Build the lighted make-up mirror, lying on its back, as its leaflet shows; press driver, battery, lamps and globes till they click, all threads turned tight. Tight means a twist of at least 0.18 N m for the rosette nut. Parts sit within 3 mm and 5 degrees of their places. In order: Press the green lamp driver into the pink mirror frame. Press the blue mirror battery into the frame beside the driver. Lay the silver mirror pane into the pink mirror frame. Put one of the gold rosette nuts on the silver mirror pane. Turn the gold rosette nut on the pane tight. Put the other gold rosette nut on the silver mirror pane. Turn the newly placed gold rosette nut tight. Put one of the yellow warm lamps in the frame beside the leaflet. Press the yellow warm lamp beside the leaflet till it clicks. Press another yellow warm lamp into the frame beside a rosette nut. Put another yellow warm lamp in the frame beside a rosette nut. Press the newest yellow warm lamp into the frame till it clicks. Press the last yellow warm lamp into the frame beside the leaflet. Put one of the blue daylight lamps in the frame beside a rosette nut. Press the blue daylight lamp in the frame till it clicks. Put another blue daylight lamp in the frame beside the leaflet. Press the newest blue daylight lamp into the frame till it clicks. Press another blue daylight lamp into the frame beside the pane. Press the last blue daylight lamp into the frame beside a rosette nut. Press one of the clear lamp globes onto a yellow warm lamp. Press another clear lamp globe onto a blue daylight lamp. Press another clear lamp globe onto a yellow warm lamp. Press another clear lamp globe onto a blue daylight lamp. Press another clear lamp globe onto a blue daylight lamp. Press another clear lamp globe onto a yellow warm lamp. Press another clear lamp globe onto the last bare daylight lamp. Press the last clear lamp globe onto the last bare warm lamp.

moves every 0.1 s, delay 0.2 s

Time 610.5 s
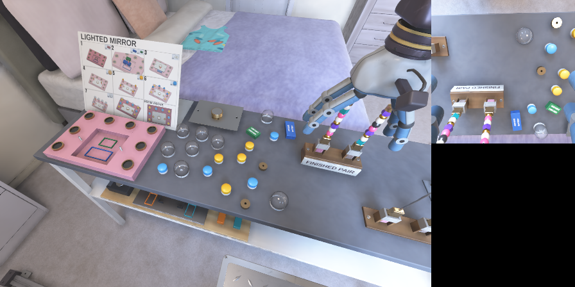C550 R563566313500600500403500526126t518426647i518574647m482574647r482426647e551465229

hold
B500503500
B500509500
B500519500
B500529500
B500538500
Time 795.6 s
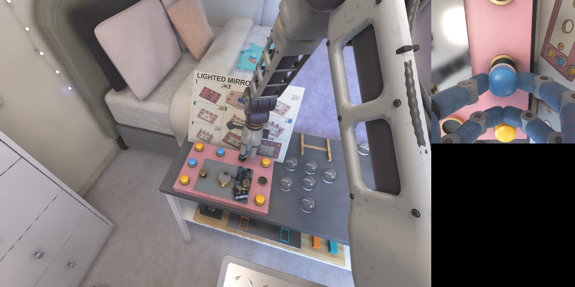C550 R531648362500600500527500596022t518481646i518519646m482505641r482495641e539504316

R500506500
hold
hold
hold
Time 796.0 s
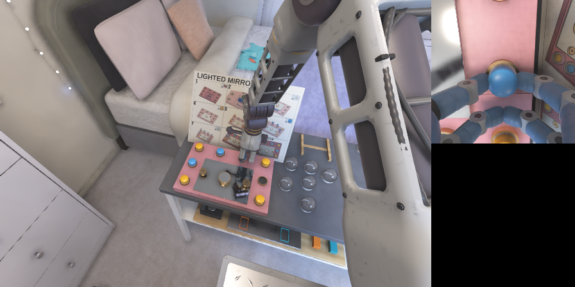C550 R531654362500600500527500596022t518481646i518519646m482505641r482495641e538508319

R500500500t500520492i500469486m500484491r500517491
R500501500t500507498i500489497m500494498r500506498
Rt500499500i500500501m500500501r500500501
Ri500501500m500501500r500500499
R500501500r500500499
R500500500t500500499i500500499m500500499r500500499
R500491501t500498500i500502500m500502500r500498500
R501482504t500494500i500505500m500509502r500491502
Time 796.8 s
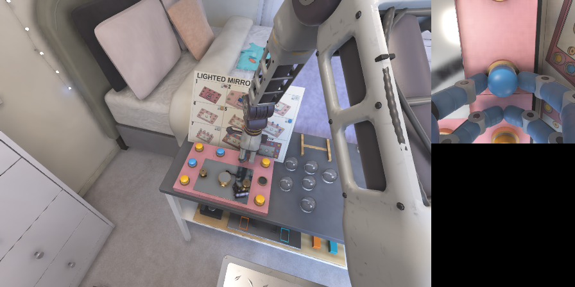C550 R530654362500600500527500596027t518479646i518521647m482507642r482493642e538508319

R504485512t500494500i500505500m500514503r500486503
R506496518t500496500i500503499m500514503r500486503
R505505513t500500501i500501500m500510503r500490503
R502510504t500502501m500506502r500494502
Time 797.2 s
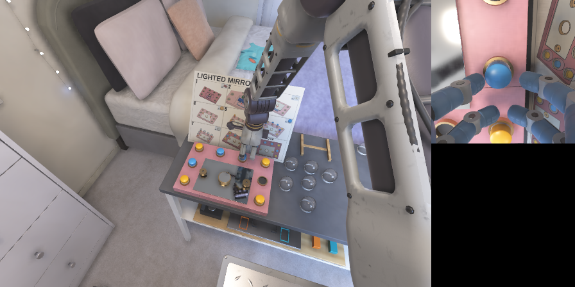C550 R531649365500600500527500596036t518474646i518525647m482514644r482486644e539506317

R500512499i500499500
R500514498i500499500
R501514499m500501500r500499500
Rt501501501
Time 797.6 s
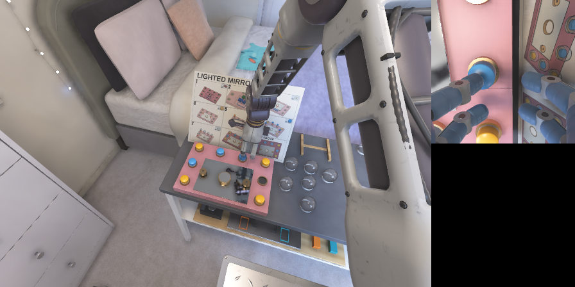C550 R532651368499600500527501596037t518474646i518526647m482524647r482476647e540508319

Rt501501502
R501513499
R500511500t501497503i500503500m500504500r500496500
R500503501t501492503i500507500m500507500r500493500
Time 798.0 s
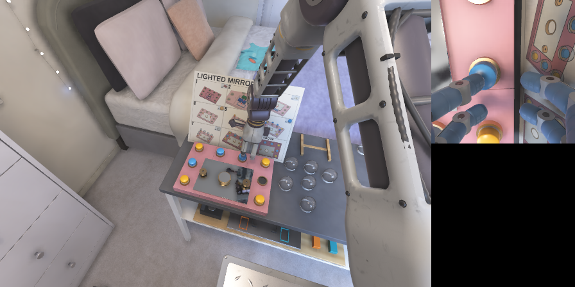C550 R532651368498600498527502596035t518474645i518525646m482525647r482475647e541509320

R501494502t501490503i500507500m500507500r500493500
R506486498t501490502
R515481494t500496500
R534484489t499501499
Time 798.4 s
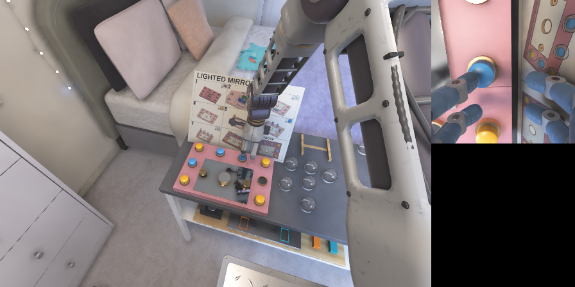C550 R533649368499600499527501596049t519467648i518531647m482531647r482469647e541508318

R551489484500499500500
R560494481t500502499
R562498481t500501499
R563499483500499499500
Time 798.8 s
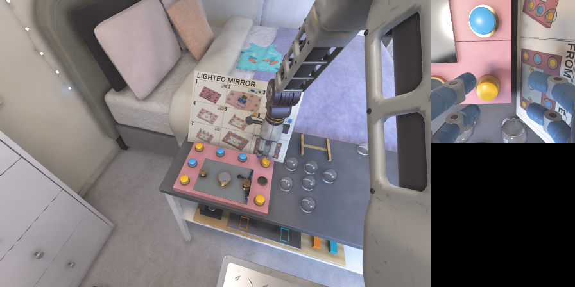C550 R549643362499600500526500596050t518466647i518533647m482533647r482467647e549501314

R563500485500498499500
R564500487
R565500488500499500500
R565500490500498500500
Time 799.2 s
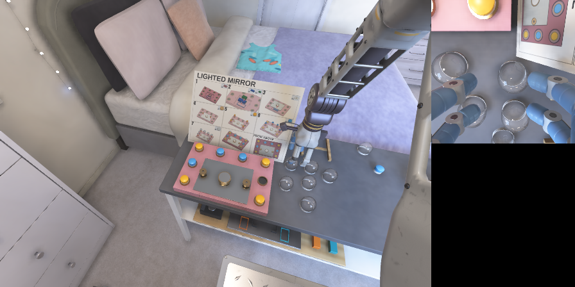C550 R576643356500600500524500597050t518467646i518533647m482533647r482467647e566498310

R565500492
R565500494500499499500
R565500495500499499500
R565500497499498499500
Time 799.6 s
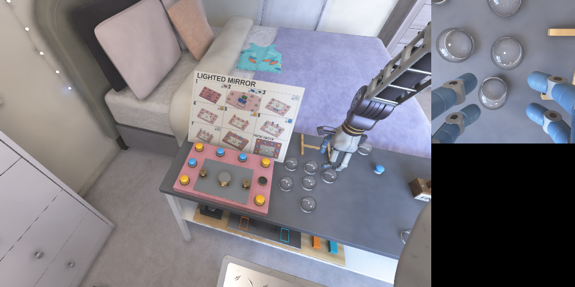C550 R605642352499600500523500597050t518467646i518533647m482533647r482467647e583500306

R565501498
R565502500500499499500
R564503502
R563507504500499500500
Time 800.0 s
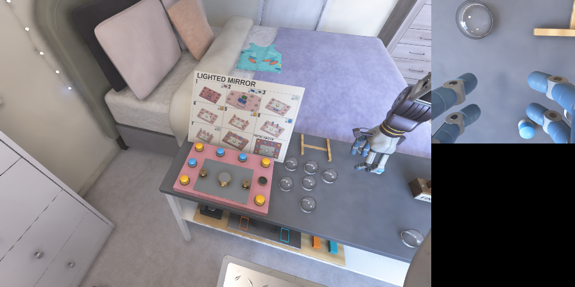C550 R633643351499600500520501598050t518467646i518533647m482533647r482467647e599506303

R559510505
R546513505500499499500
R531512504
R516508502
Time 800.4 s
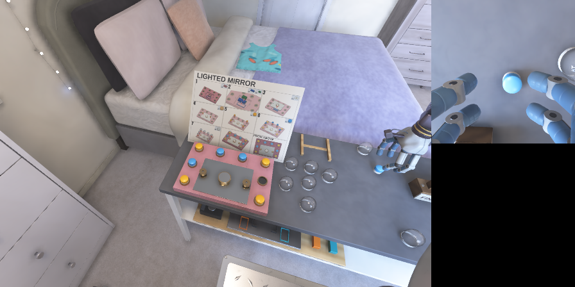C550 R659646354499600500519501598050t518467646i518533647m482533647r482467647e613517302

hold
R500500500
hold
R500502501t500502500i500498500m500498500r500502500
R500515501t500505500i500495500m500495500r500505500
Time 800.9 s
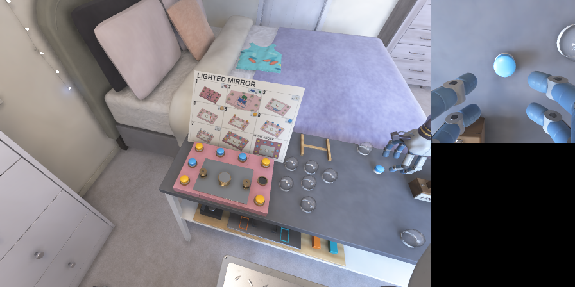C550 R665649354500600500519500598050t518467646i518533647m482533647r482467647e618524303

R499529502t500508500i500492500m500491500r500509500
R499530502t500510500i500489500m500489500r500511500
R500522500t500511500i500488500m500488500r500512500
R500512500t500511500i500489500m500489500r500511500
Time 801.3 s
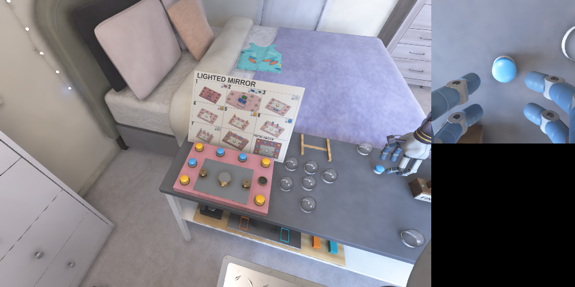C550 R665655355500600500519500598041t518472647i518529647m482528647r482472647e619528304

R500504500t500506498i500491497m500491497r500510497
Rt500515493i500478490m500480490r500520490
Rt500524487i500465480m500470482r500530482
Rt500526487i500464480m500474484r500526484
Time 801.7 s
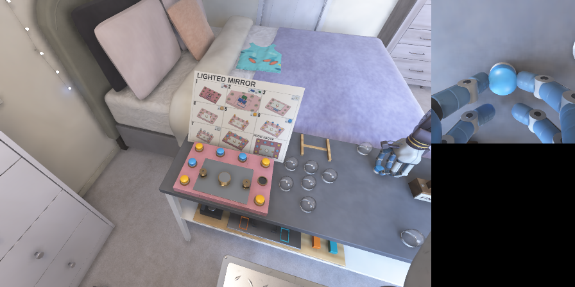C550 R665661355500600500519500598025t518480647i518521647m482515646r482485646e620532306

R500498500t500527488i500462480m500478488r500522488
R498488500
R495477500500499500500
R482467499500496500500t500526487m500478487r500522487
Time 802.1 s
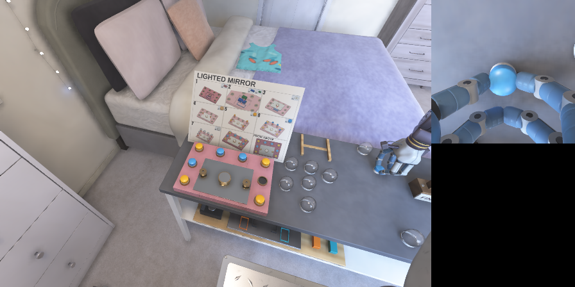C550 R665661355500600500519500598022t518481646i518519646m482505641r482495641e620532305

R467464498500492500500
R453470496500488500500
R444482495500484501500
R439492495500481501500
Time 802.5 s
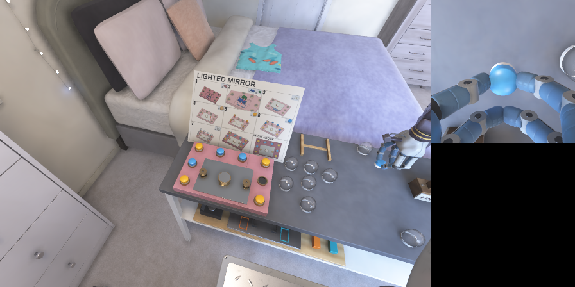C550 R657648354500600500513500599022t518482646i518520646m482505641r482495641e614520303

R438497495500478500500
R438500495500476500500
R438500494499475500500
R439500494499474501500
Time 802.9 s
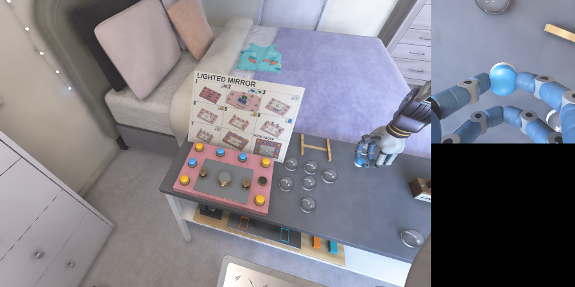C550 R632643352500600500485500599022t518482646i518520646m482505641r482495641e600506303

R438500495500473501500
R438500495500473501500
R438500495500474500500
R438500494500474500500
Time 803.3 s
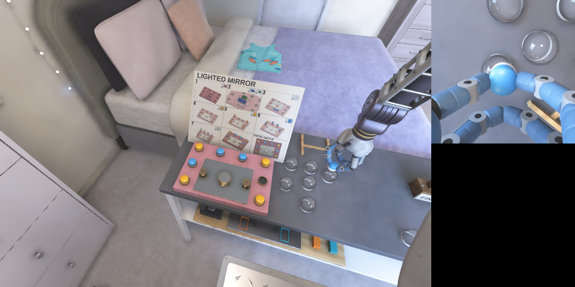C550 R605643349500600500448500586022t518482646i518520646m482505641r482495641e586500305

R438500494500475501500
R438501495499477501500
R438502495499478500500
R439504495500481500500
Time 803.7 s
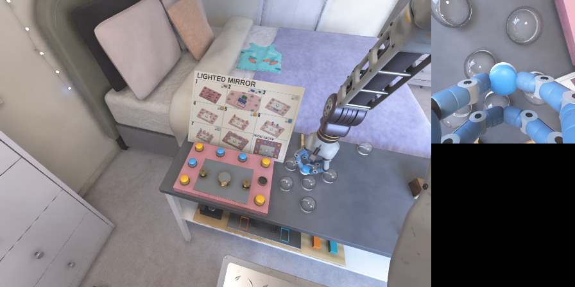C550 R578643346500600500419500559022t518482646i518520646m482505641r482495641e570496307

R443506494500484501500
R455507496500489501500
R469507497500493501500
R484504498
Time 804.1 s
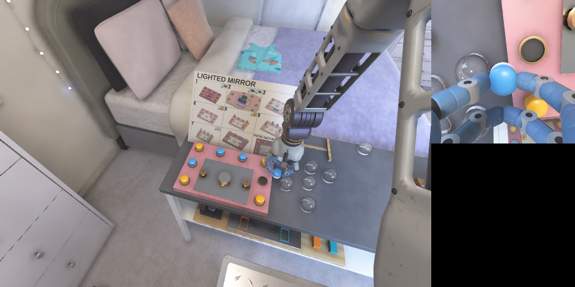C550 R552645343501600500406501533022t518482646i518520646m482505641r482495641e553495308

hold
hold
R500500501
hold
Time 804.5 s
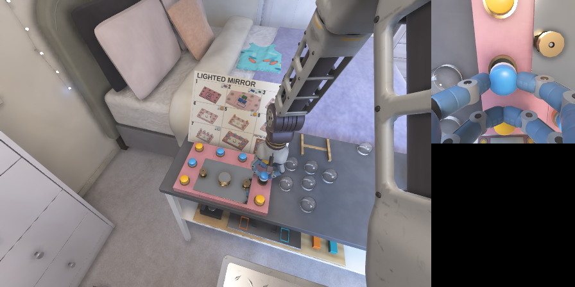C550 R544647342500600500404500527022t518482646i518520646m482505641r482495641e547496309

hold
R501508500
R501516500
R501517500
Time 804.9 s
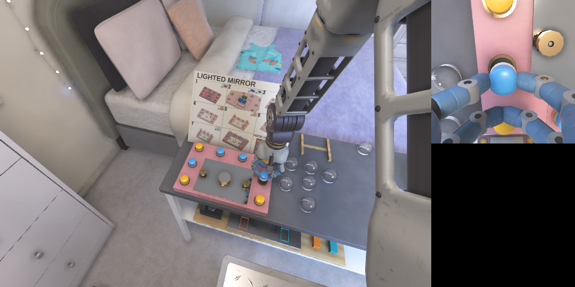C550 R544647342500600500404500528022t518482646i518520646m482505641r482495641e547496309

R500511500
R500506500
hold
hold
